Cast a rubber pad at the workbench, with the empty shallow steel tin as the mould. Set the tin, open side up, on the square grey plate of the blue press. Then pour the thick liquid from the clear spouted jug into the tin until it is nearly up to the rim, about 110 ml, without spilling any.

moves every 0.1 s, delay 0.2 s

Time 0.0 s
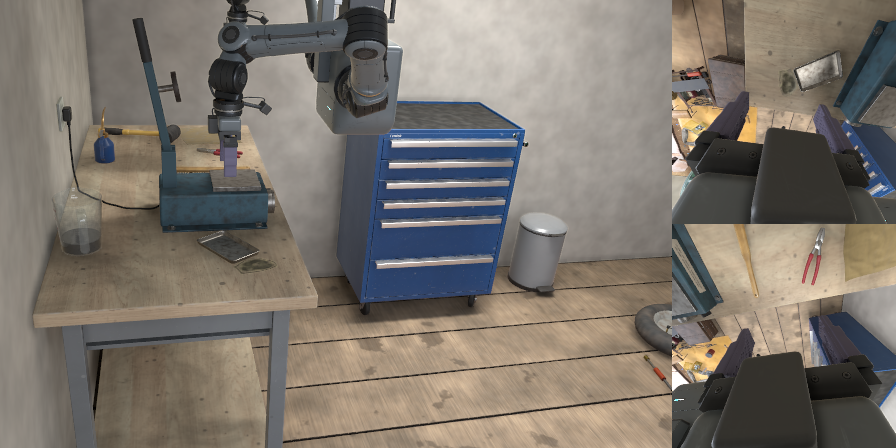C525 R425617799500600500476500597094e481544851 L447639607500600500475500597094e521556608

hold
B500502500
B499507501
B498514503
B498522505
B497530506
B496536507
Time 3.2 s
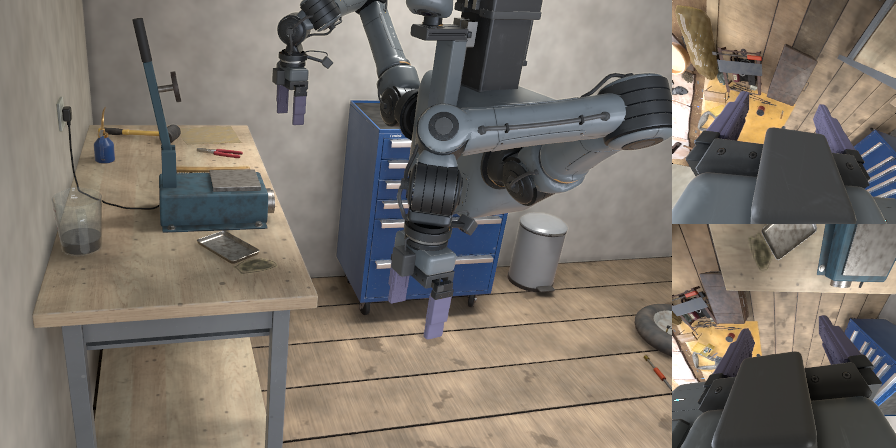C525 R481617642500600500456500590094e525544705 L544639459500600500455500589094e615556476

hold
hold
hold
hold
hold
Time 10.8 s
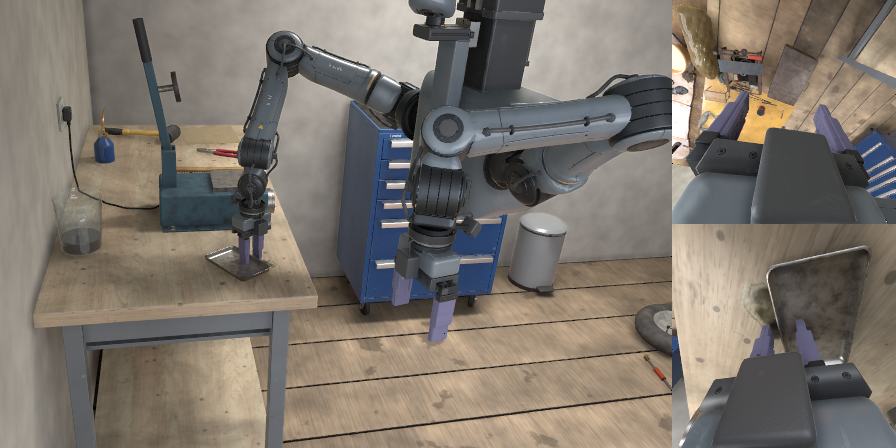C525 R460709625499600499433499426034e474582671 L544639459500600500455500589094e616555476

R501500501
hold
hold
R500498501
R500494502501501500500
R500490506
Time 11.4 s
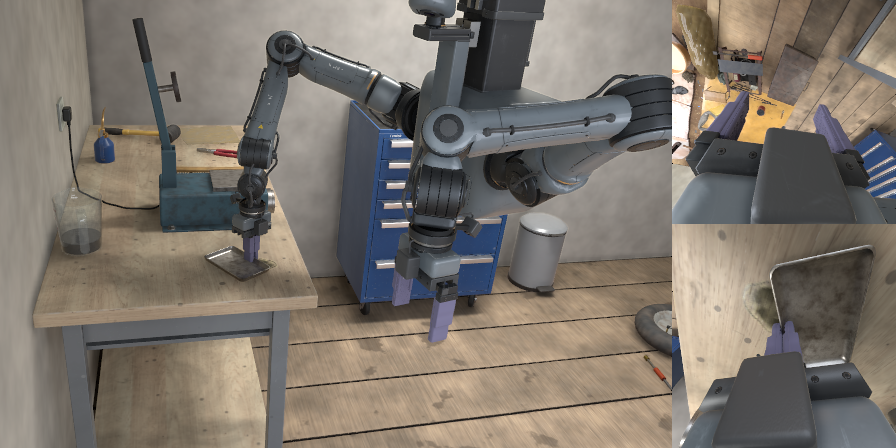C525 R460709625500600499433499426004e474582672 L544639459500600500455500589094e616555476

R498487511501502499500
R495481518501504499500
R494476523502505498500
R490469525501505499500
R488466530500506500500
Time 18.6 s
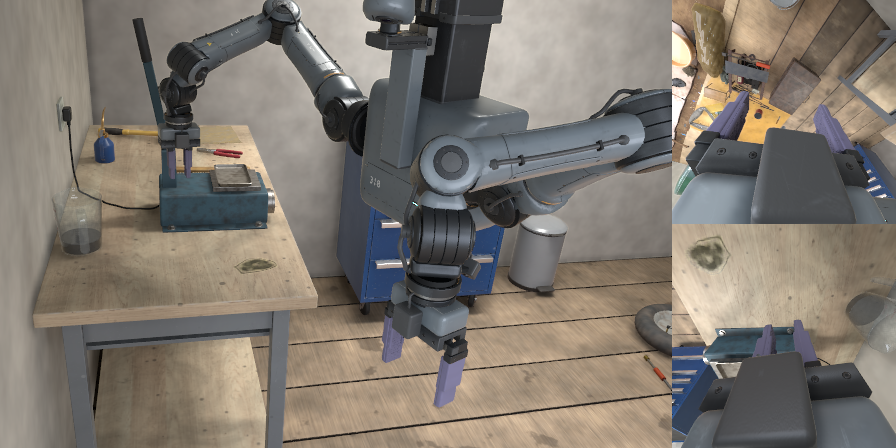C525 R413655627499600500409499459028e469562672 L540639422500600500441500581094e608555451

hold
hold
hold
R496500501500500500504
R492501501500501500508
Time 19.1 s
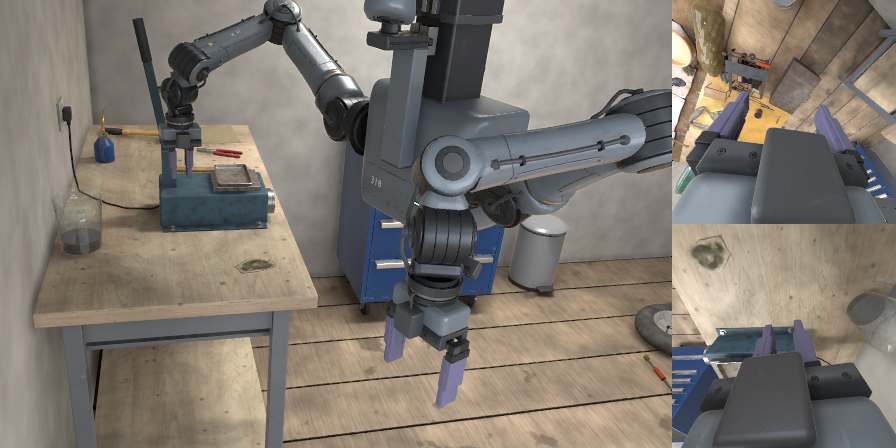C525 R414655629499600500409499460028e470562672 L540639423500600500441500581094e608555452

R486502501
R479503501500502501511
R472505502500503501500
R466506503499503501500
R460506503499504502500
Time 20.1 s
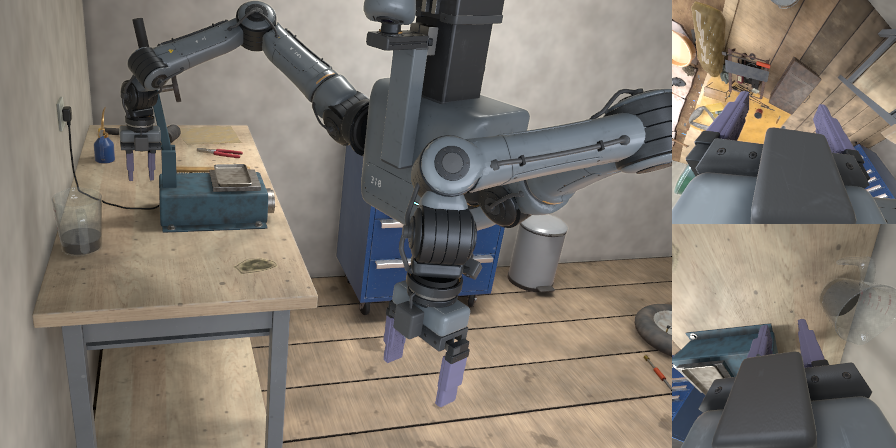C525 R384660629497600499405496469039e452566654 L540639423500600500441500581094e608555452

R466510502500503502500
R473510501500502502500
R480509501500502501500
R486508501499502501500
R492506501
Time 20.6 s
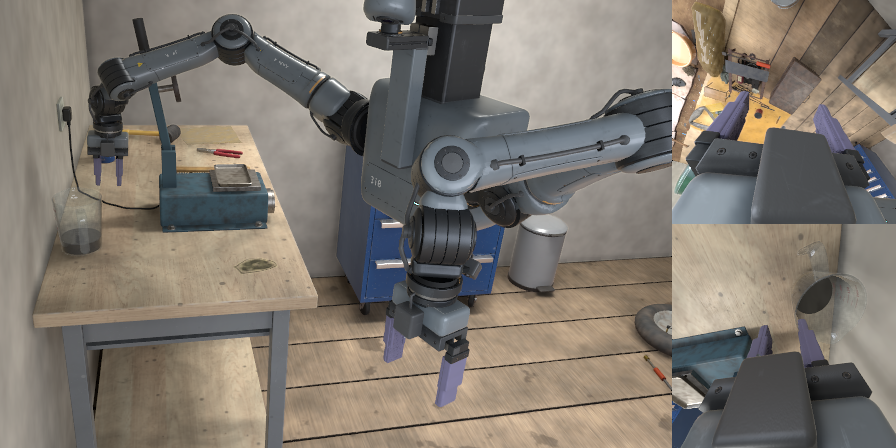C525 R365666630494600499404494474039e442573641 L540639423500600500441500581094e608555452

R497504501
hold
hold
R500500500
hold
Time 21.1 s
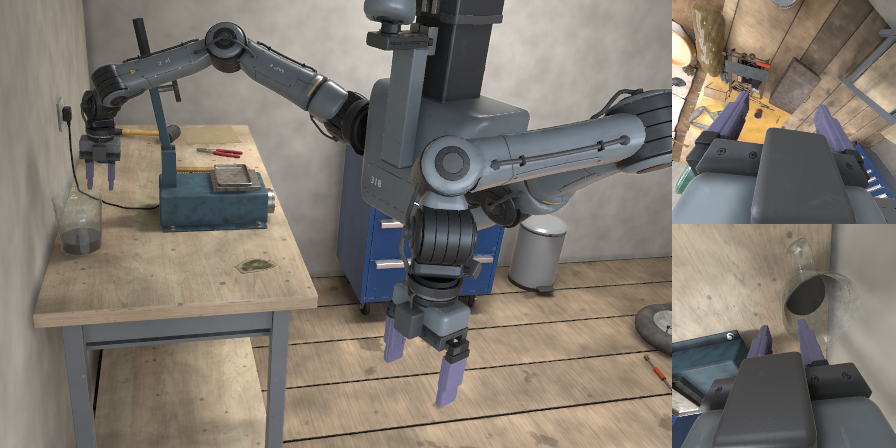C525 R362668630493600498403493476039e441575640 L540639423500600500441500581094e608555451

R500501500
R500504500
R500509500
R499516500
R499521501
R499523501
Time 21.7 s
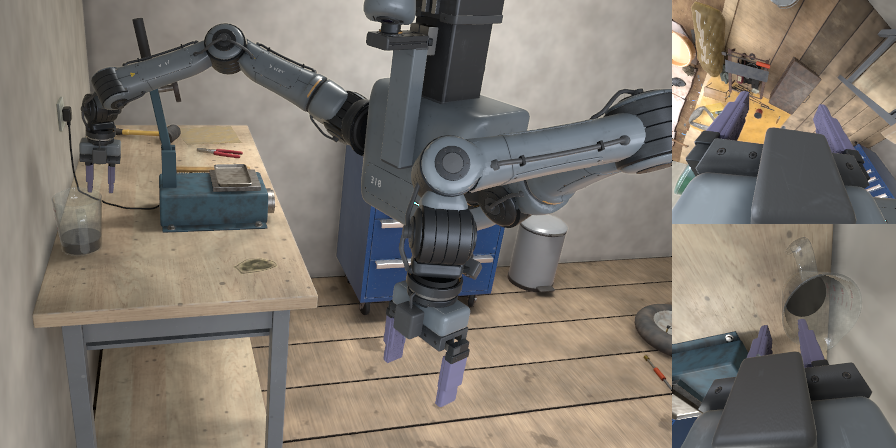C525 R362672630493600498403493476039e440577640 L540639423500600500441500581094e608555451

R498523500
R498520500
R499515500
R500509500
R500504500
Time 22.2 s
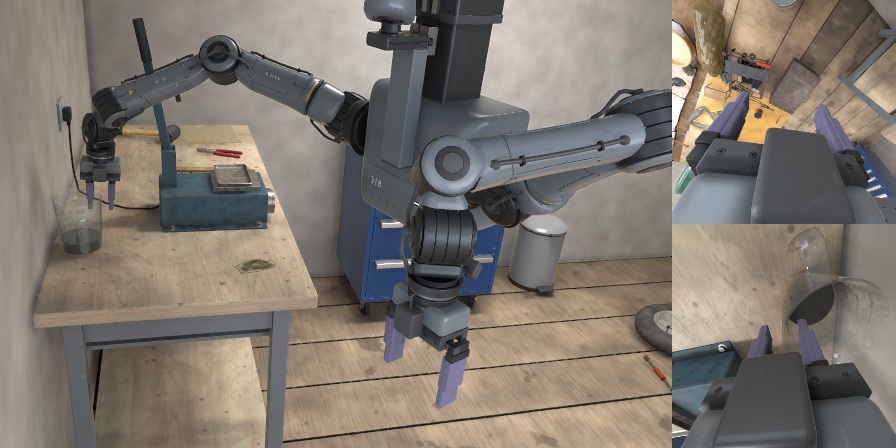C525 R361683630494600498403493476039e438584639 L540639423500600500441500581094e608555451

R500502500
hold
hold
hold
R500500500501500500461
hold
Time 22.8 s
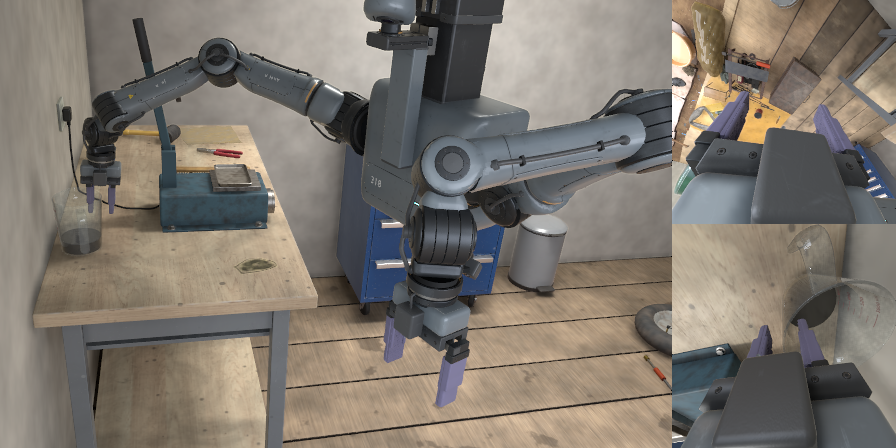C525 R361684630493600498403493476039e438584639 L540639423500600500441500581094e608555451

R500500500
hold
hold
hold
hold
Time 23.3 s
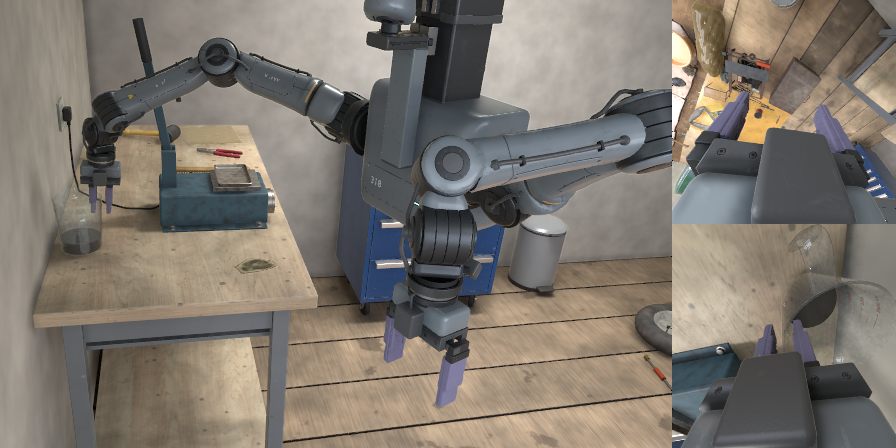C525 R361684630493600499403493476012e438584639 L540639423500600500441500581094e608555451

hold
R500498500
R500495500
R499489500
R497483500
R498483499
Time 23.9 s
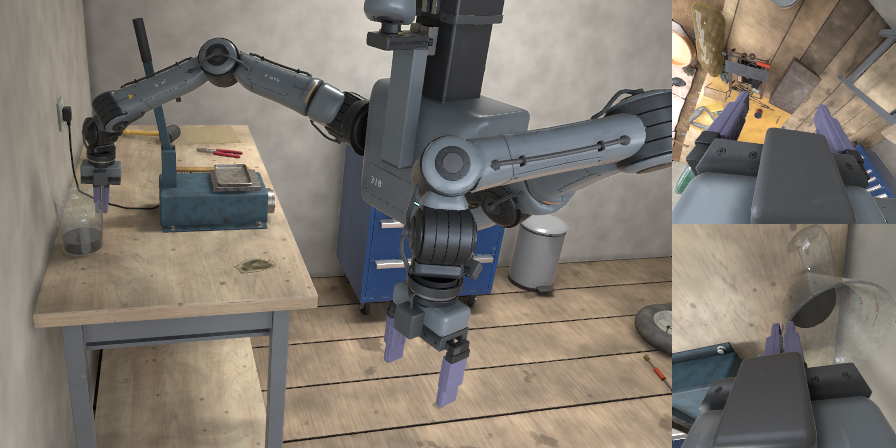C525 R362684630494600499403494476007e438584639 L540639423500600500441500581094e608556451

R499486500
R499491500
R499495500
hold
hold
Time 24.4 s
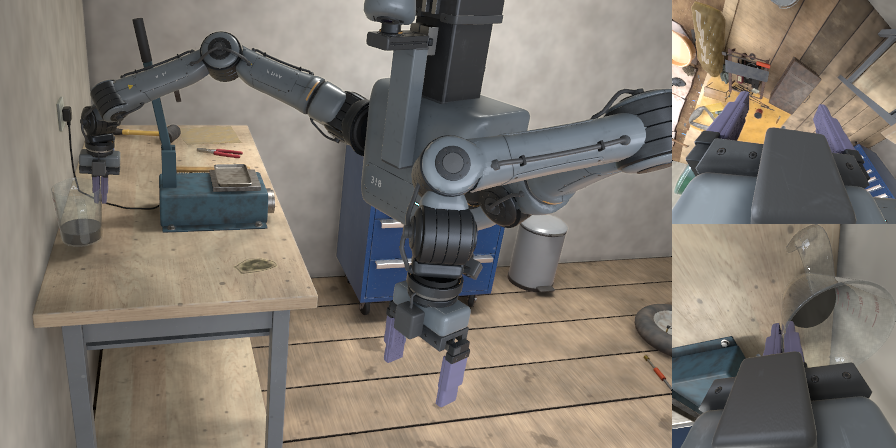C525 R361677630494600499403494476007e439580638 L540639423500600500441500581094e608555451

R499499500499500501500
hold
R499498500
hold
hold
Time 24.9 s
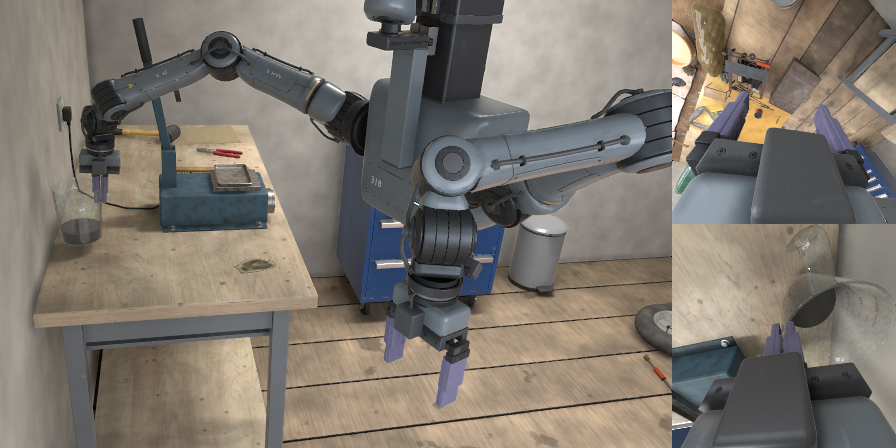C525 R362677630494600498403494476007e439580639 L540639423500600500441500581094e608555451

R499498500
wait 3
R502498500
R507497500499501501500
R514497501499502501500
R522496502498502500500
R529494501498503500500
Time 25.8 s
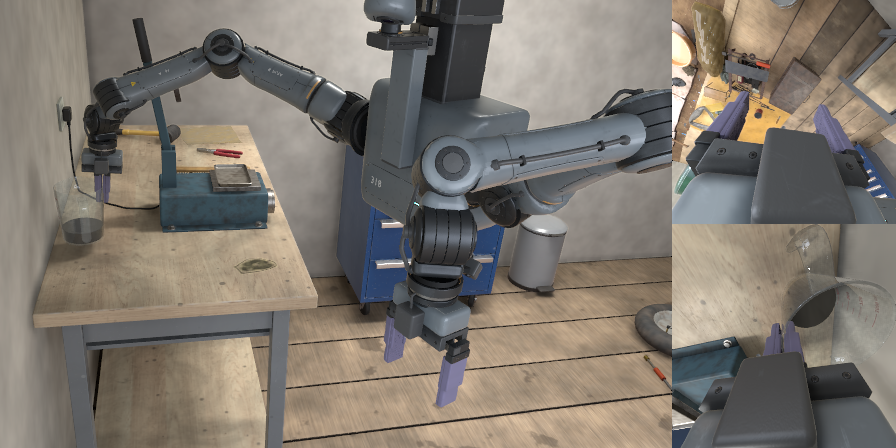C525 R365676630493600498403493477007e441578643 L540639423500600500441500581094e608555451

R535494502498504500500
R541493502497504499500
R545493502496504499500
R545493501496505499500
R543493501497504499500e530499532
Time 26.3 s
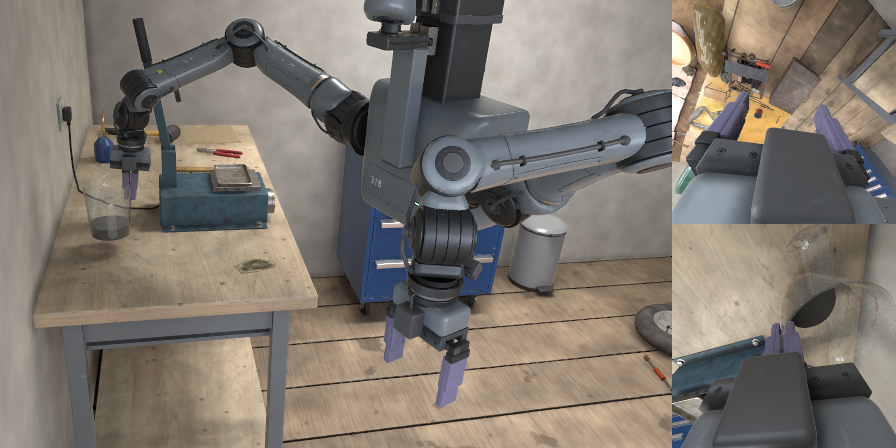C525 R385673632494600494401493485007e453575664 L540639423500600500441500581094e608556451

R542492502497504499500e531483520
R543491505496505500500e536480519
R543491509494505499500e540483521
R541489511492505499500e542484518
R536487515490504499500
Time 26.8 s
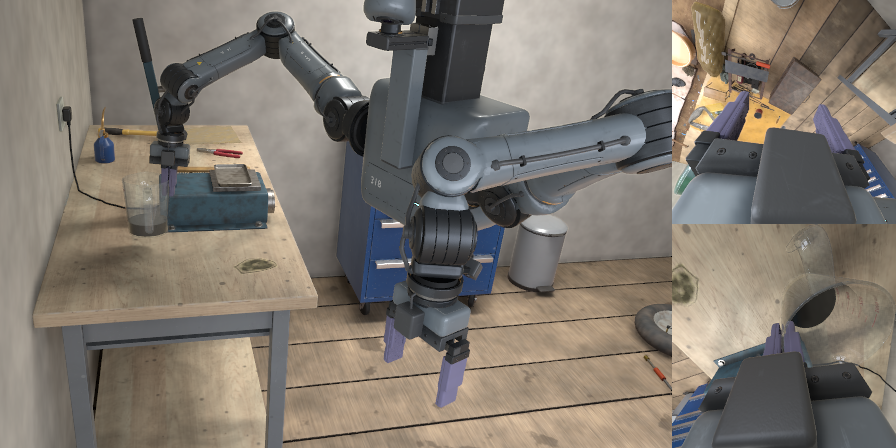C525 R407671634496599488400495493007e467572676 L540639423500600500441500581094e608556451

R534486520488503498500e548489516
R531484524487503498500
R529483527486504499500
R528483529485504499500
R527484530485503499500
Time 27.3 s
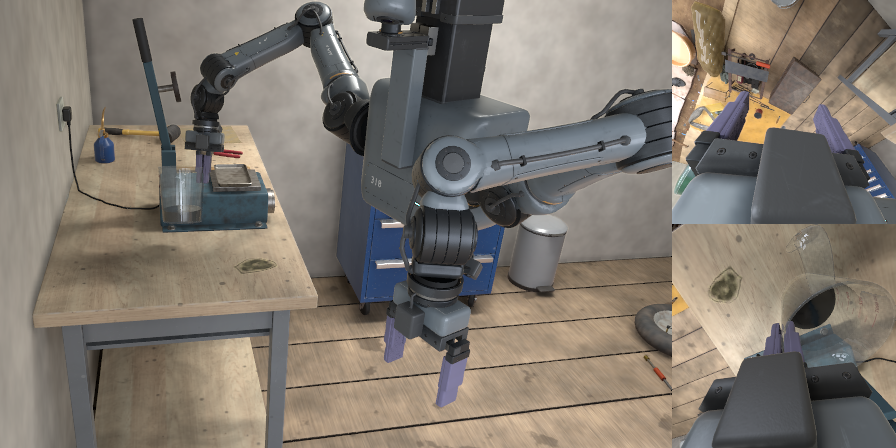C525 R428663647499593464400500501007e497564688 L540639423500600500441500581094e608556451

R527484531485503499500
R527484532485503499500
R527485532485503499500
R525486531485502499500
R521489528486502499500
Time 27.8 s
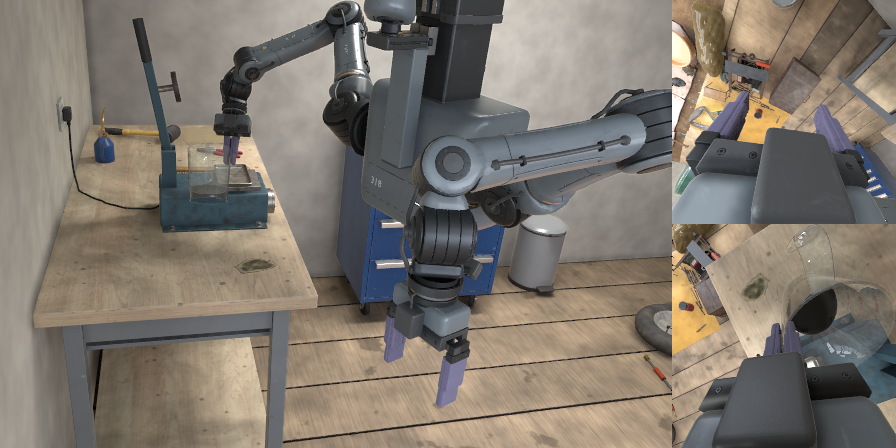C525 R443655664500579438400505506007e515563690 L540639423500600500441500581094e608556451

R517492525487502500500
R513495521487502500500
R509499518487501500500
R504502514489500500500
R501503511491500500500
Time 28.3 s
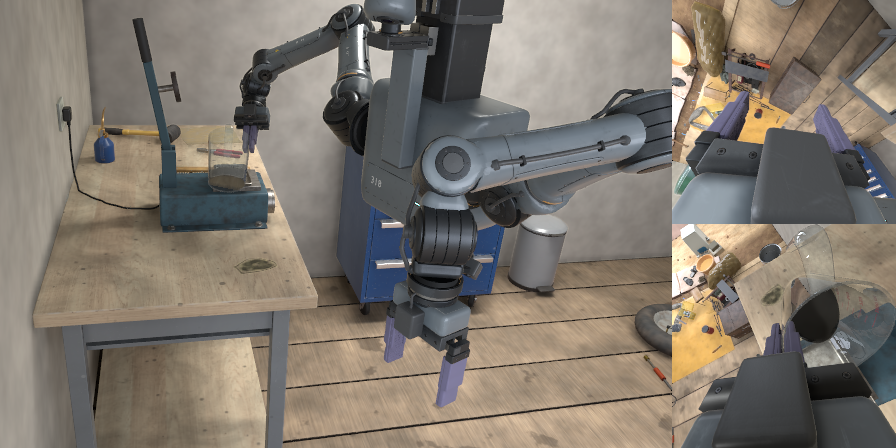C525 R451652677500560420401509507007e515566692 L540639423500600500441500581094e608555451

R500504508492500500500
R499503506493500500500
R499502504495500500500
R499501503497500500500
hold
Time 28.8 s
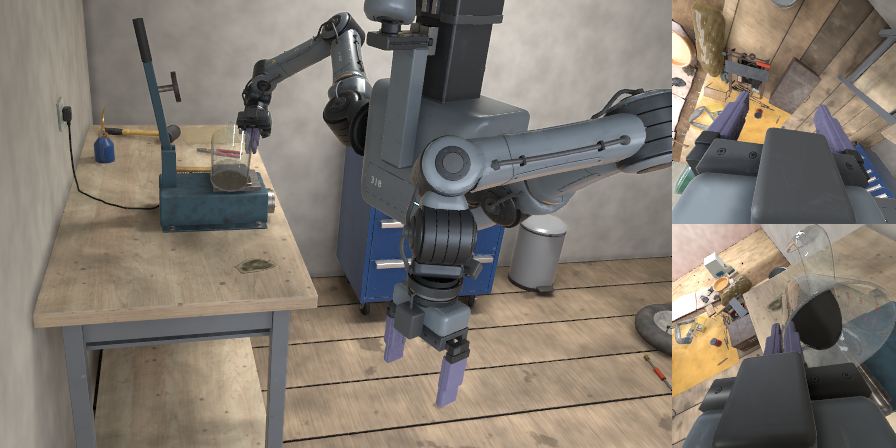C525 R451654682501549413401512506007e510572694 L540639423500600500441500581094e608555451

R500499500498500501500
hold
hold
hold
hold
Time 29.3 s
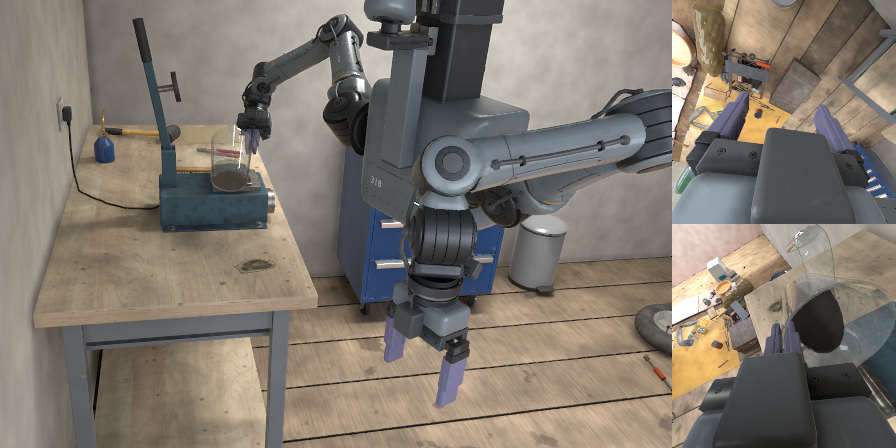C525 R452654682501548412401512506007e510572695 L540639423500600500441500581094e608555451

hold
hold
R500499502496500500500
R500498504492500500500
R500498506489500500500
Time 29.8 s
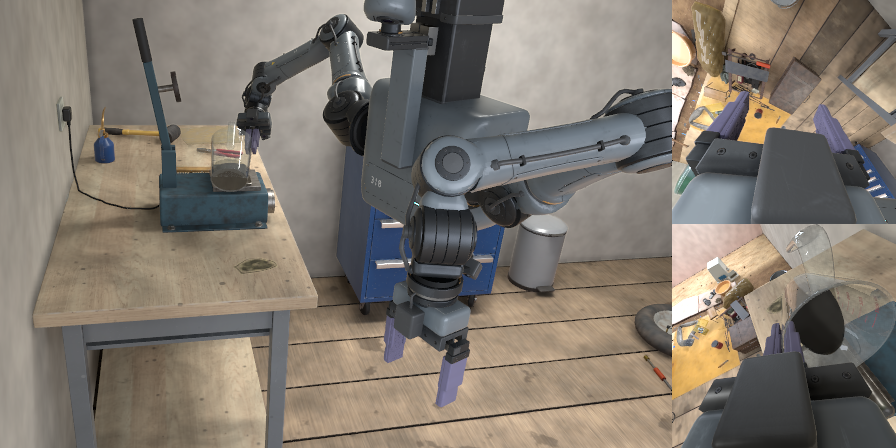C525 R452654682501546411401513505007e509573695 L540639423500600500441500581094e608555451

R500499507487500500500
R500499506488500500500
R499499505491500500500
hold
hold
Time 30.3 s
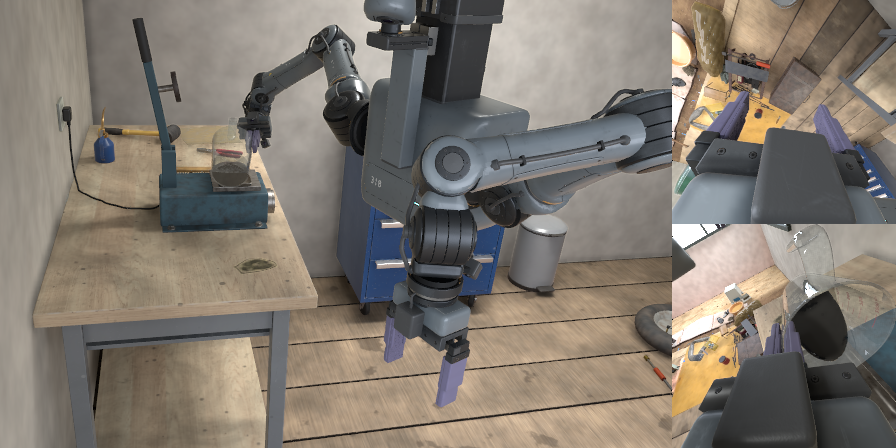C525 R451654685502528404401516503007e504581697 L540639423500600500441500581094e608555451

R500499500499500501500
hold
hold
hold
hold
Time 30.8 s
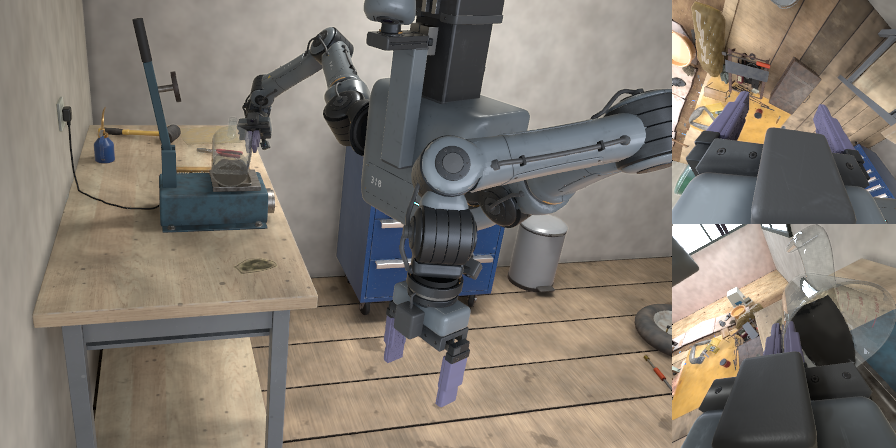C525 R451654686502527404401515503007e504582697 L540639423500600500441500581094e608555451

hold
hold
hold
hold
hold
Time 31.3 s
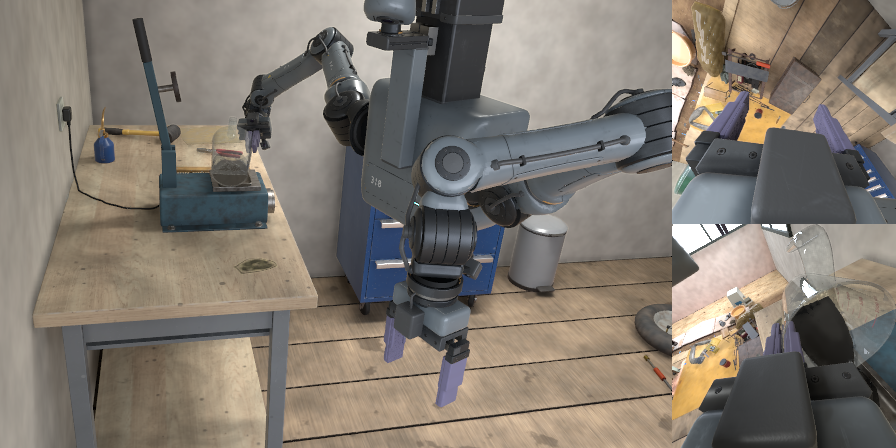C525 R451654686502527404401515502007e504582697 L540639423500600500441500581094e608555451

hold
hold
hold
hold
hold
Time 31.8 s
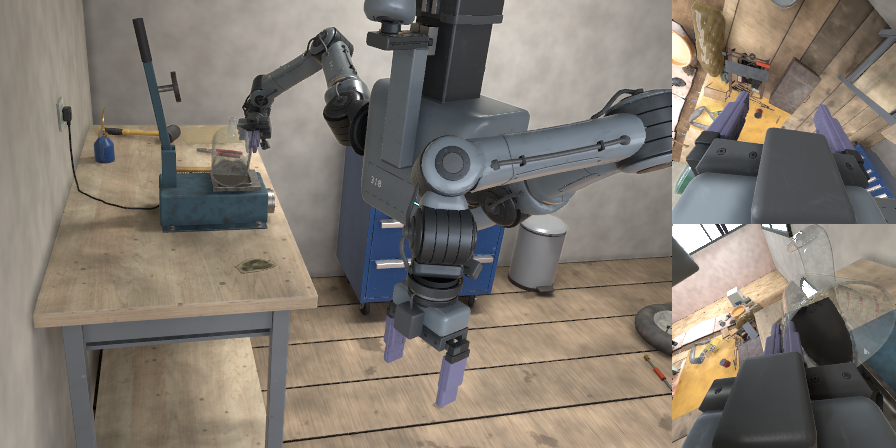C525 R451654686502527404401515502007e504582697 L540639423500600500441500581094e608555451

hold
hold
hold
R500499501497500500500
R500498502495500500500
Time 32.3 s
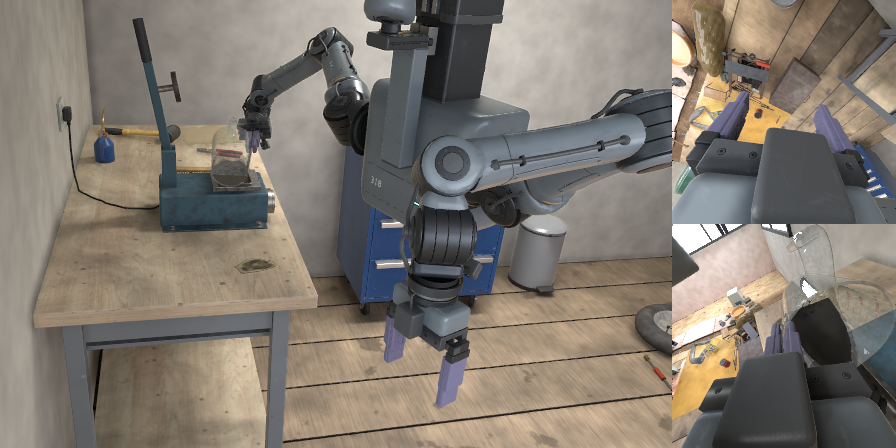C525 R451654686502527404401515502007e504582697 L540639423500600500441500581094e608555451

R500497502495500501500
R500497502496500501500
R500498502
hold
R500499500499500500500
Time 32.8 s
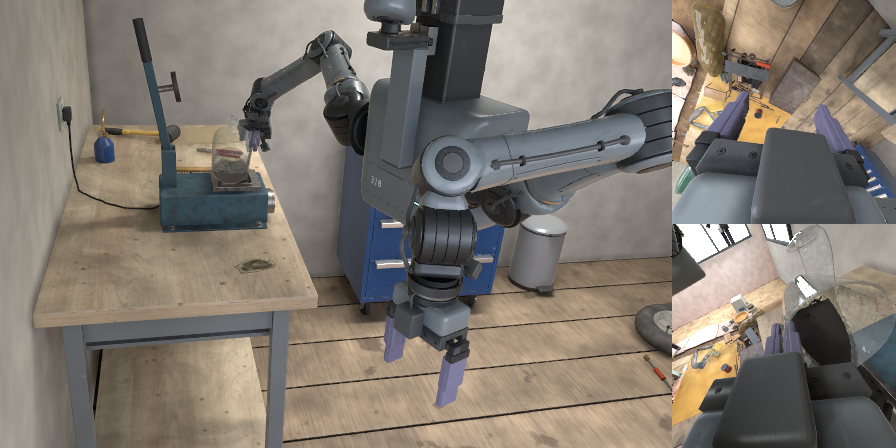C525 R451653686502521402401516501007e503584698 L540639423500600500441500581094e608555451

hold
hold
hold
hold
hold
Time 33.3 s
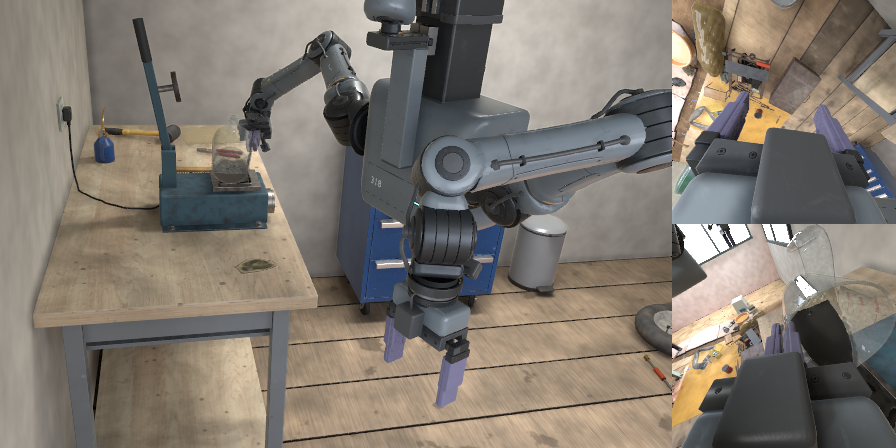C525 R451653686502520402401516501007e502584698 L540639423500600500441500581094e608555451

hold
hold
hold
hold
hold
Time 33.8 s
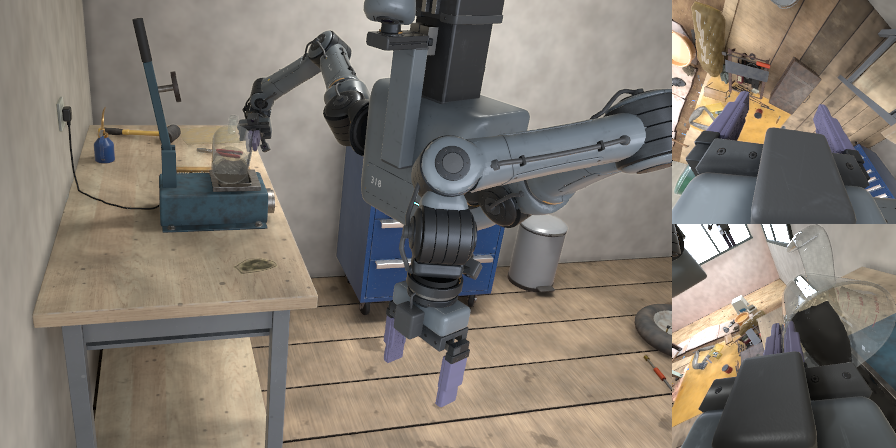C525 R451653686502520402401516501007e502584698 L540639423500600500441500581094e608555451

hold
hold
hold
hold
hold
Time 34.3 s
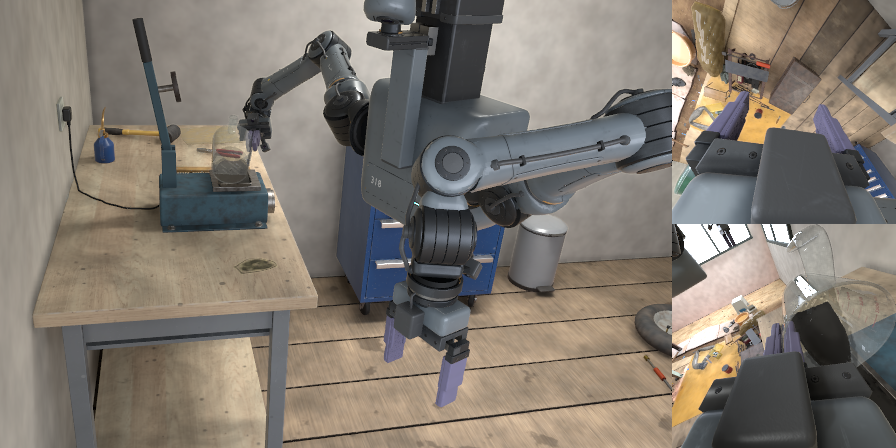C525 R451653686502520402401516501007e502584698 L540639423500600500441500581094e608555451

hold
hold
hold
hold
hold
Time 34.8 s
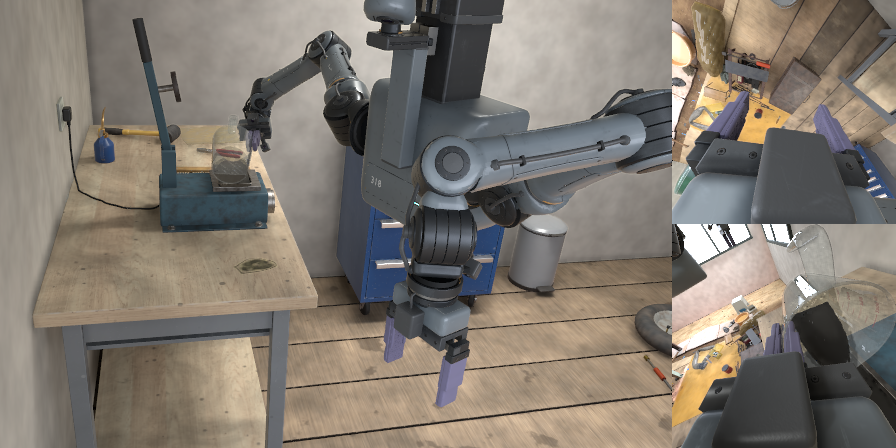C525 R451653686502520402401516501007e502584698 L540639423500600500441500581094e608555451

hold
hold
hold
hold
hold
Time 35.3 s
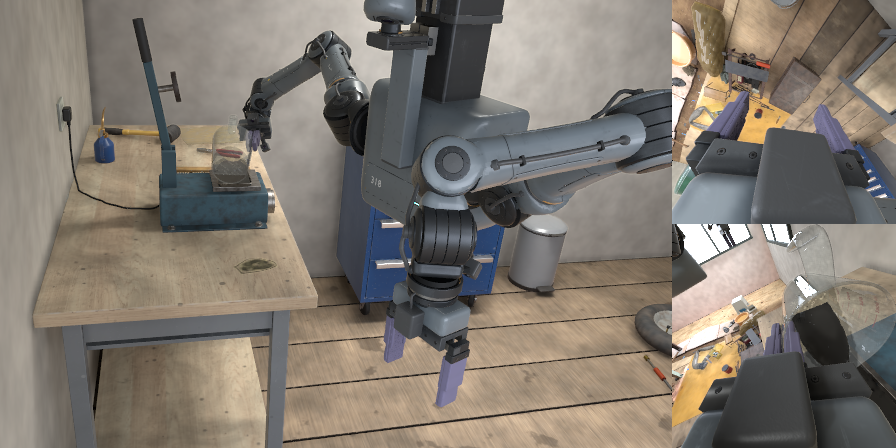C525 R451653686502520402401516501007e502584698 L540639423500600500441500581094e608555451

hold
hold
hold
hold
hold
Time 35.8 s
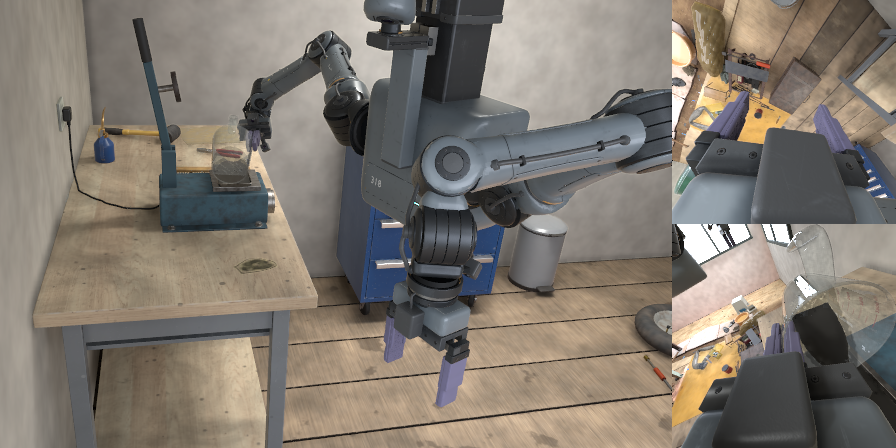C525 R451653686502520402401516501007e502584698 L540639423500600500441500581094e608555451

hold
hold
R500500498503500501500
R500501496507500501500
R500500494511500501500
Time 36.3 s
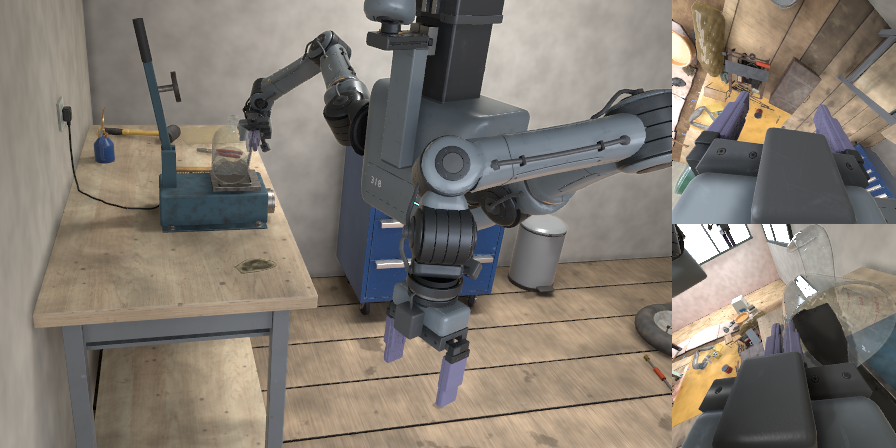C525 R451653686502522403401516502007e503583698 L540639423500600500441500581094e608555451

R500500493514500501500
R500501493515500501500
R500500493514500501500
R500497493513500501500
R500494495512500501500
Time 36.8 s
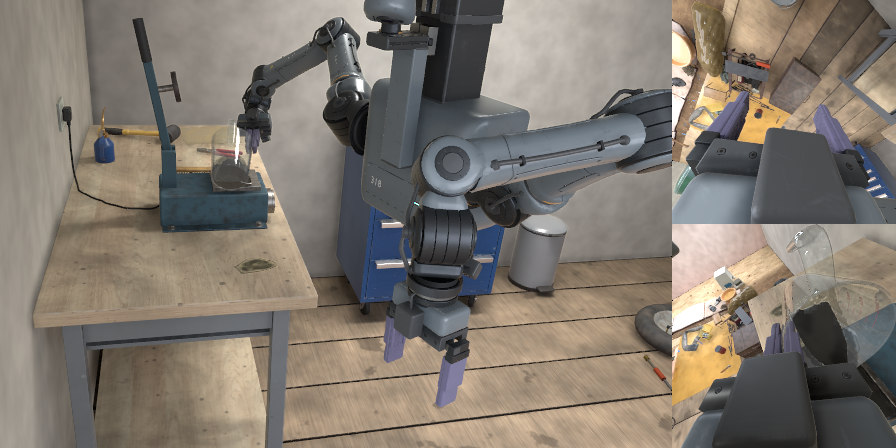C525 R452654682501547412401513505007e509572695 L540639423500600500441500581094e608555451

R500494497509500502500
R500496498506500501500
R500498498
hold
R500499501500500501500
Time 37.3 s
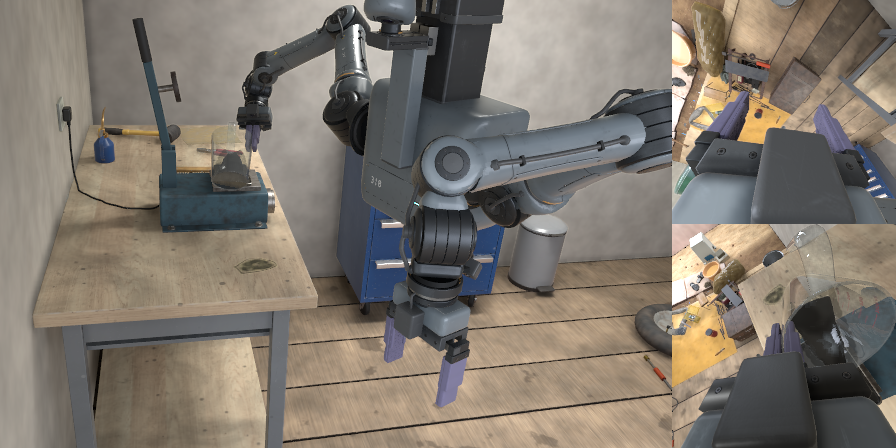C525 R452652680501561420401510507007e514566692 L540639423500600500441500581094e608555451

R500499501
hold
hold
hold
hold
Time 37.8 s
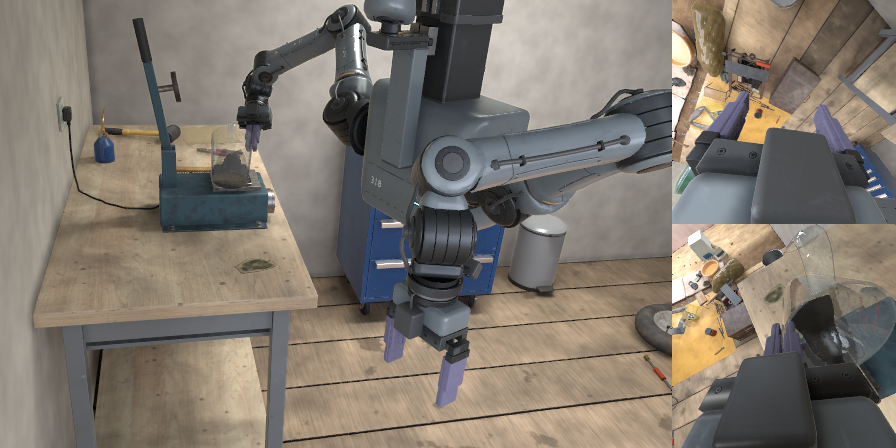C525 R452652680500561421401510507007e514565692 L540639423500600500441500581094e608555451

R500500500
hold
hold
hold
hold
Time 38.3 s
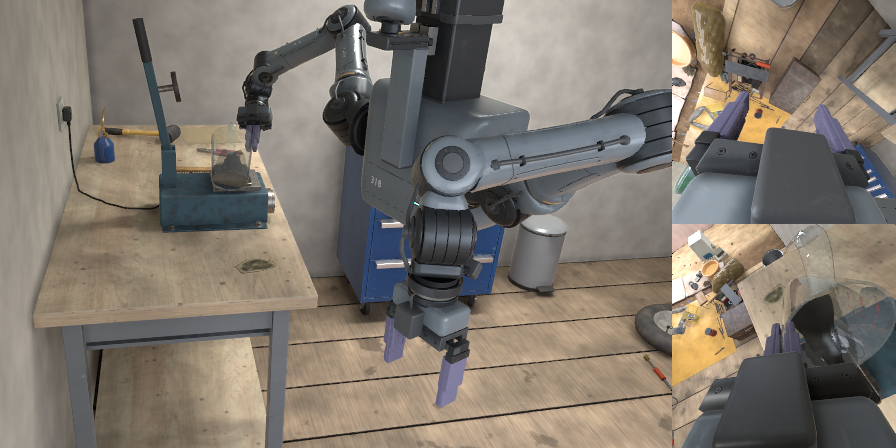C525 R452652680500561421401510507007e514565692 L540639423500600500441500581094e608555451

hold
hold
hold
hold
hold
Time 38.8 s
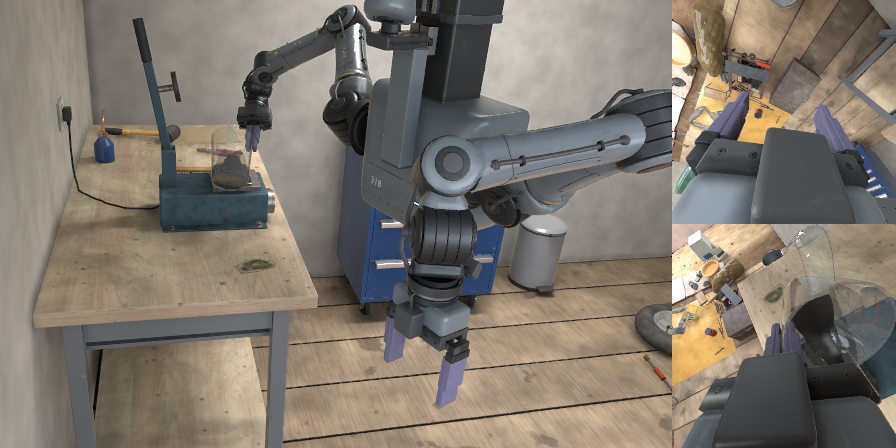C525 R452652680500561421401510507007e514565692 L540639423500600500441500581094e608555451

R499498497501500500500
R498497493503500500500
R495499487505499501500
R490501481508499501500
R485504475511498501500
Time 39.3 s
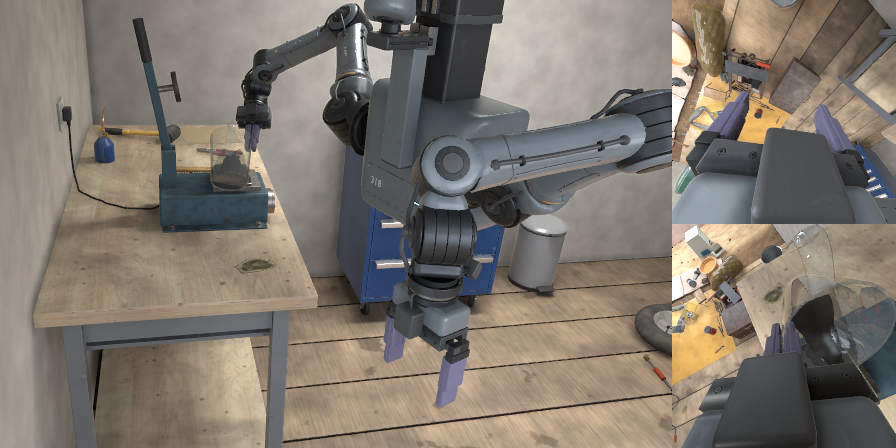C525 R451652677501565424401509507007e516564691 L540639423500600500441500581094e608555451

R480507471513498502500
R475510468514497502500
R472513468515497502500
R471514468515497502500
R470514468515497503500
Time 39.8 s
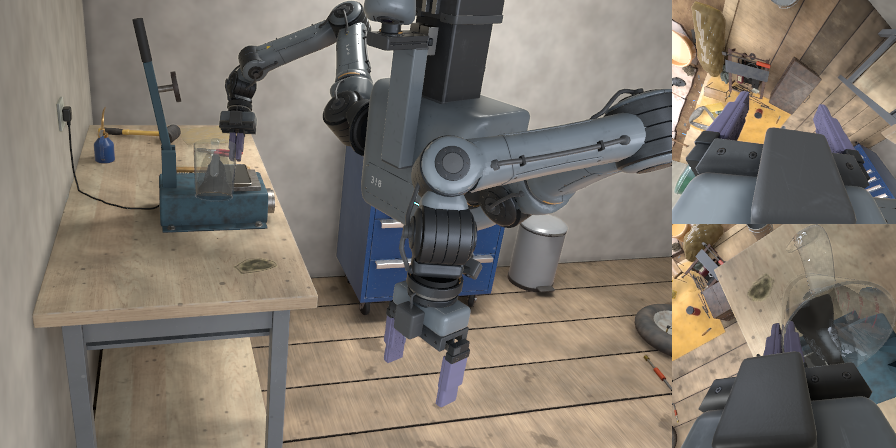C525 R440657661501583444400505505007e512563690 L540639423500600500441500581094e608555452

R470514469515497503500
R470514470515497503500
R470514472515497503500
R469513474514497503500
R465512478512496502500
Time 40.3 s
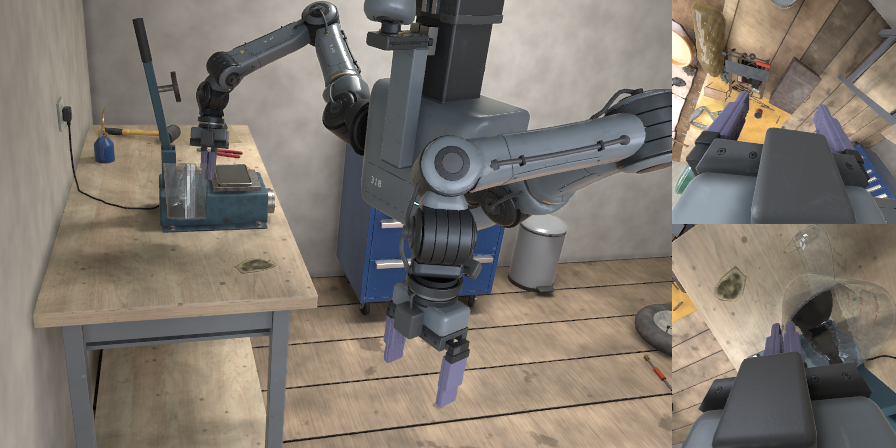C525 R425665643499596471400499500007e491565687 L540639423500600500441500581094e608555451

R462511482510496502500
R458509487508496503500e456521484
R456507491506495503500e460523483
R458505495504495502500
R461504497502496502500
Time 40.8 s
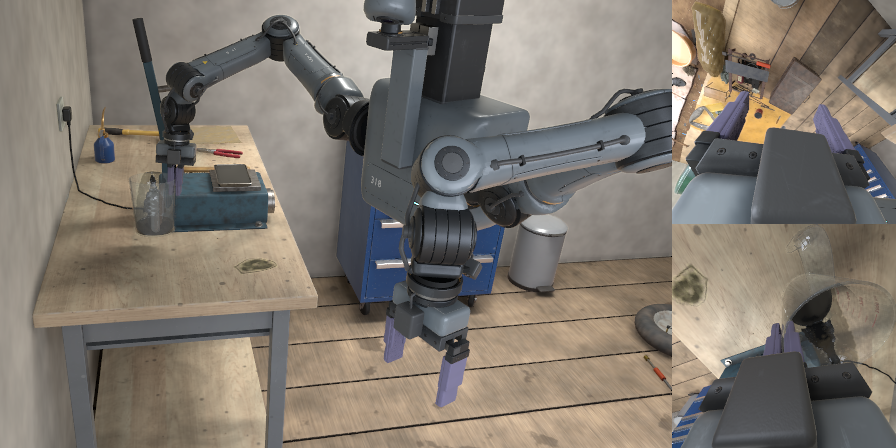C525 R404671634496599490401495491007e466577678 L540639423500600500441500581094e608555452

R459504498502496502500e471492468
R455504498503496502500e468487458
R452505497503495502500
R453506497502495502500
R457508498502495502500
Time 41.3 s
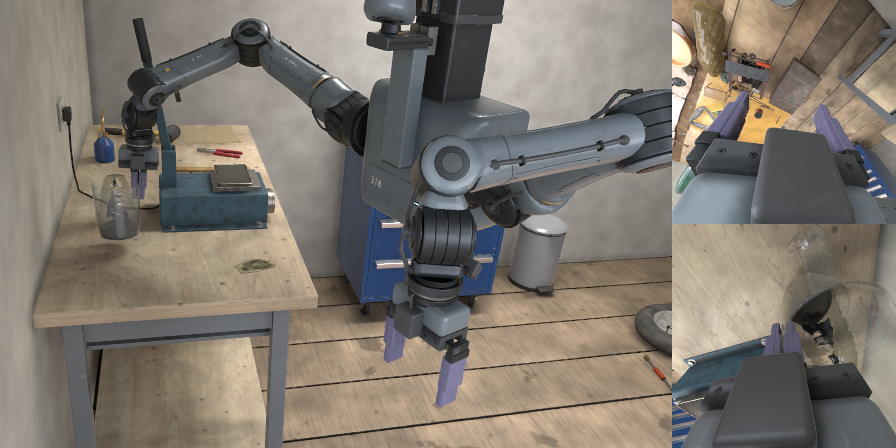C525 R380674632495600494402495483007e450575658 L540639423500600500441500581094e608556452

R463510498503496502500
R471511499502497502500
R481512500501498501500
R489512501501499501500
R495510500
